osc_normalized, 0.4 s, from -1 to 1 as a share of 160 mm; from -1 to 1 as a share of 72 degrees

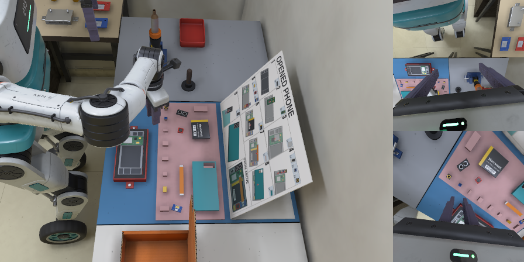R 434 -113 58, 0 0 -100, 35 -94 0, 26. L 292 90 285, 0 0 -100, 0 100 0, 128. Base. Camera 398 -758 981, 15 52 -84, 98 -17 7

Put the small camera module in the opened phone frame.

[0.248, 0.083, -0.073, -0.001, 0.004, -0.343, 0.59, 0.000, 0.000, 0.000, 0.000, 0.000, 0.000, -1.00, 0.000, 0.000, 0.000]
